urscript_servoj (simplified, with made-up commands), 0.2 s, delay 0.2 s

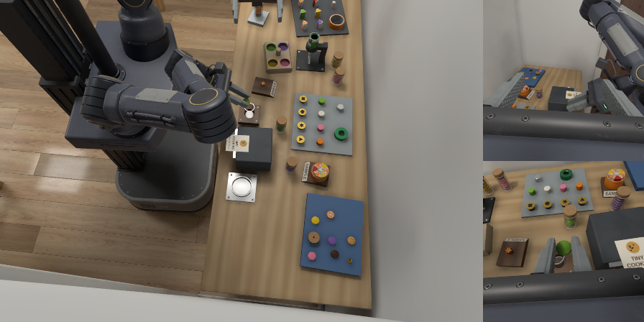R joints 10 61 49 141 49 -93 133, 408 -79 131, 79 -6 -60, -8 -100 0, 22. L joints 12 28 0 109 68 78 41, 437 76 308, 6 -100 -7, -100 -6 -2, 110. Torso joints 534. Base. Camera 447 -652 1033, -4 38 -92, 100 6 -2
right: servoj([0.1747, 1.0600, 0.8637, 2.4644, 0.8484, -1.6264, 2.3134])
right: rq_move(205)
left: servoj([0.2027, 0.4844, -0.0074, 1.9104, 1.1820, 1.3619, 0.7134])
left: rq_move(0)
set_torso([0.534])
set_base([0.000, 0.000, 0.0000])

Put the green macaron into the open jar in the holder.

right: servoj([0.0245, 1.2665, 0.7538, 2.4397, 0.8017, -1.7831, 2.4710])
right: rq_move(211)
